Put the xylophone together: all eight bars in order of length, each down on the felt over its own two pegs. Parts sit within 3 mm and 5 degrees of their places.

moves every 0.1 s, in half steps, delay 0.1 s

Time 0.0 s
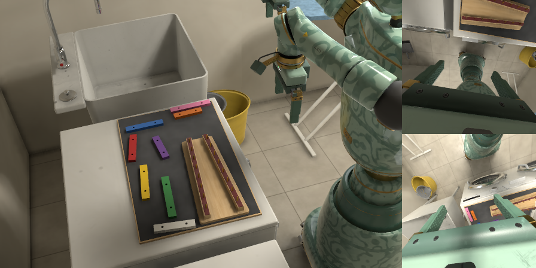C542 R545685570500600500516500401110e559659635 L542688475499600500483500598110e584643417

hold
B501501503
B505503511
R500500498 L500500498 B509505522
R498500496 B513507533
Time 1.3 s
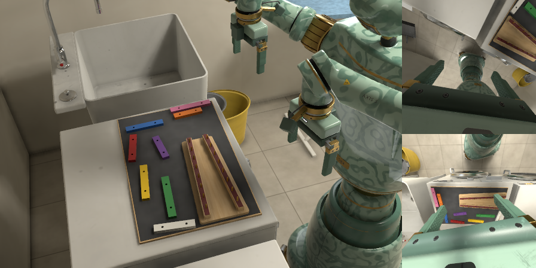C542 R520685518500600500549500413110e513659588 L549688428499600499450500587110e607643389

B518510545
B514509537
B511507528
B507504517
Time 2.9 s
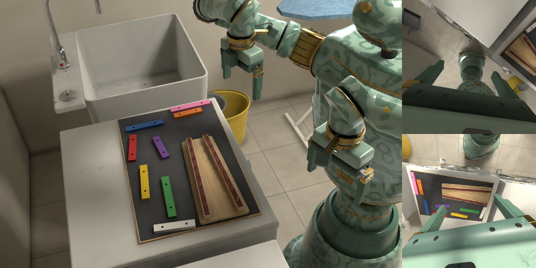C542 R514686493500600499556499417110e496660557 L558688409500600499438500578110e622643378

R467528474499548497500e495508493
R460534470499558497500e492516490
R455544467499568497500e491518488
R450554466499574497500e491520488
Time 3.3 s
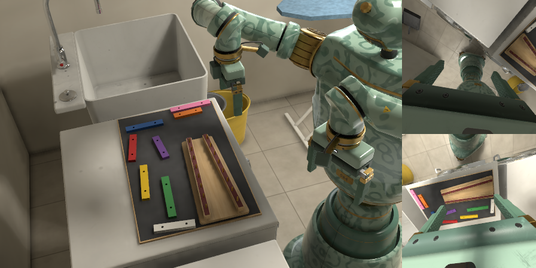C542 R506694487503600498519498402110e495662555 L558688409500600499438500578110e622643378

R446560469499578497500e492522490
R443566471501582498500e492522490
R442572476503584499500e491524488
R444574481503582499500e492526490
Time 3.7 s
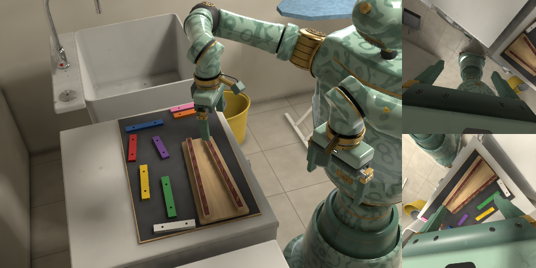C542 R494708480504600497459499409110e493667553 L558688409500600499438500578110e622643378

R447574488503578502500e493526489
R451572492503574502500e493526491
R457568498502566504500e496518495
R464560502502558504500e497518498
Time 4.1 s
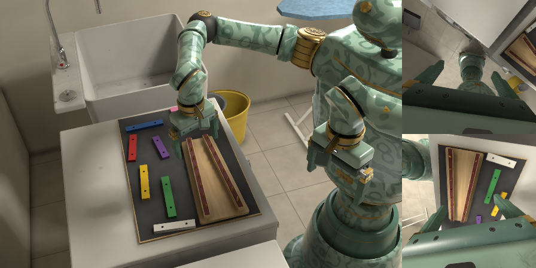C542 R482724478503600499415502447110e491672550 L558688409500600499438500578110e622643378

R470548503502548504500e498514496
R477536503502534504500
R487522502501522503500
R495512501
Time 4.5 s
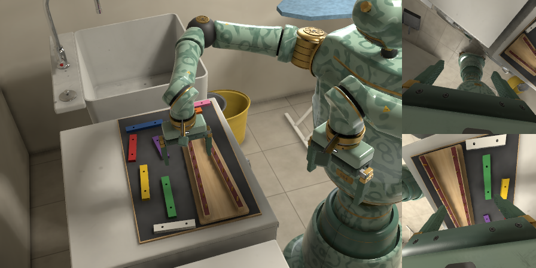C542 R476734478501600500403501477110e490675549 L558688409500600499438500578110e622643378

R497502501499502502500
hold
R502498501500500500500
hold
R497502498500500500491
